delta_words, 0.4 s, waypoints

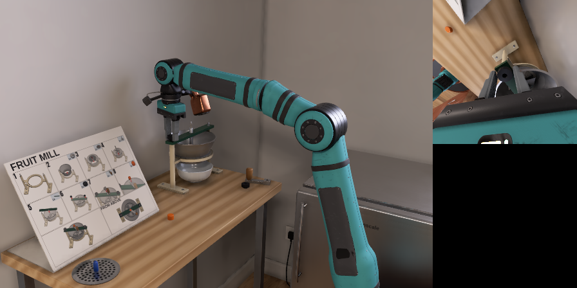R -150 487 1563, 0 100 0, -61 0 79, 35. Camera 689, 0 31 95, 100 -1 0

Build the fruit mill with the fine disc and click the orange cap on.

R right 0 ccw 59
